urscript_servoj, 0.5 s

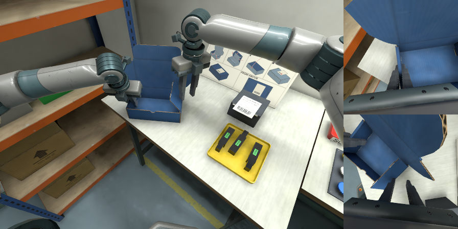R joints 92 12 -87 86 92 -92 35, 626 25 94, 0 3 -100, 62 -78 -2, 39. L joints 73 51 -77 120 60 -88 70, 612 257 21, 38 2 -93, 4 -100 0, 9. Torso joints 602. Base. Head 9 48. Camera 133 13 525, 66 10 -75, 15 -99 0
servoj([1.6080, 0.2114, -1.5216, 1.4961, 1.6047, -1.5973, 0.6143]) # right
rq_move(178) # right
servoj([1.2801, 0.8850, -1.3477, 2.1003, 1.0425, -1.5281, 1.2181]) # left
rq_move(238) # left
set_torso([0.602])
set_base([0.000, 0.000, 0.0000])
set_head([0.1498, 0.8409])

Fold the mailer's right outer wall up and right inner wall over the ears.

servoj([1.6107, 0.1855, -1.6069, 1.6844, 1.4205, -1.5168, 1.4367]) # right
rq_move(177) # right
servoj([1.2829, 0.8820, -1.3460, 2.0979, 1.0497, -1.5295, 1.2185]) # left
rq_move(254) # left
set_torso([0.599])
set_base([0.000, 0.000, 0.0006])
set_head([0.1507, 0.8427])
